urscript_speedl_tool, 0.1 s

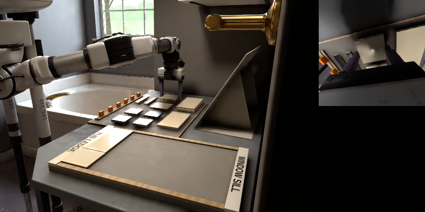R 51 295 1100, -1 100 0, 92 1 -40, 75. Base. Camera 339, 0 30 95, 100 0 0

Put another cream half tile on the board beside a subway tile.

speedl(in_tool([-0.121, 0.024, -0.092, 0.00, 0.00, 0.00]), a=5)
rq_move(103)
set_base([0.000, 0.000, 0.00])
